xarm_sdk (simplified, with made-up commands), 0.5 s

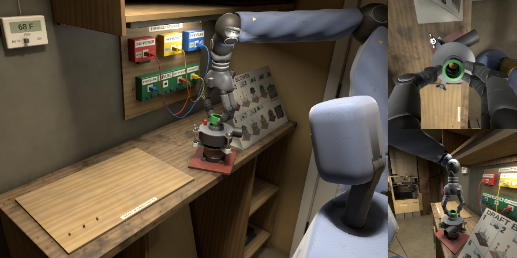R 629 -334 190, 3 -4 -100, -99 10 -3, 41, tips 0 -32 176, 15 32 178, -15 31 178. Base. Camera -30 583 654, 58 -70 -42, -76 -65 4
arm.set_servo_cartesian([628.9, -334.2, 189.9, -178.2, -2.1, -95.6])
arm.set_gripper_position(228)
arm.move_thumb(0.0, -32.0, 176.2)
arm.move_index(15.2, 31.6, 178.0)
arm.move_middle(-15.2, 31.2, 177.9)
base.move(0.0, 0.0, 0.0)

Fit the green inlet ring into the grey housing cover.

arm.set_servo_cartesian([627.5, -331.5, 187.6, -177.8, -8.5, -70.1])
arm.set_gripper_position(145)
arm.move_thumb(0.0, -22.6, 174.1)
arm.move_index(15.2, 23.4, 176.0)
arm.move_middle(-15.2, 24.9, 176.6)
